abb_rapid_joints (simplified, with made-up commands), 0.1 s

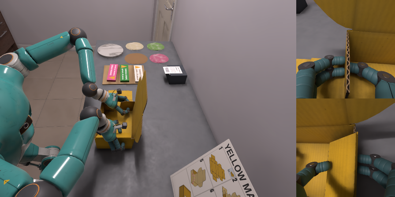R joints 132 74 -94 123 -103 67 1, 539 -141 842, 43 9 -90, -10 -98 -15, 48, tips 0 -37 129, 12 28 130, -12 28 130. L joints 132 55 -108 120 -147 65 18, 613 56 820, 80 -13 -59, -17 -98 -1, 0, tips 0 8 128, 12 -7 130, -12 -7 129. Torso joints 316. Base. Camera 495 -587 1537, 23 68 -69, 97 -25 8
T_ROB_R: MoveAbsJ [132.0,74.0,-93.9,123.3,-103.5,66.6,0.9], v10, fine, tool0;
T_ROB_R: g_MoveTo 47.7;
T_ROB_R: Set_thumb [0.0,-36.9,129.1];
T_ROB_R: Set_index [11.5,28.0,130.1];
T_ROB_R: Set_middle [-11.5,27.7,130.0];
T_ROB_L: MoveAbsJ [132.4,55.2,-108.0,119.7,-147.4,65.4,17.7], v10, fine, tool0;
T_ROB_L: g_MoveTo 0.0;
T_ROB_L: Set_thumb [0.0,8.3,127.5];
T_ROB_L: Set_index [11.5,-7.0,130.3];
T_ROB_L: Set_middle [-11.5,-6.9,129.1];
Set_torso [315.5];
Set_base [0.0,0.0,0.0];

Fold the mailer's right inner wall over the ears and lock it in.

T_ROB_R: MoveAbsJ [132.0,73.8,-93.9,123.0,-103.4,66.6,0.7], v20, fine, tool0;
T_ROB_R: g_MoveTo 46.3;
T_ROB_R: Set_thumb [0.0,-37.0,128.4];
T_ROB_R: Set_index [11.5,27.1,130.0];
T_ROB_R: Set_middle [-11.5,26.9,130.0];
T_ROB_L: MoveAbsJ [130.3,55.6,-108.6,120.5,-151.8,65.0,19.5], v100, fine, tool0;
T_ROB_L: Set_thumb [0.0,-2.5,120.1];
T_ROB_L: Set_index [11.5,5.6,122.7];
T_ROB_L: Set_middle [-11.5,2.1,123.3];
Set_base [0.0,0.1,0.0];
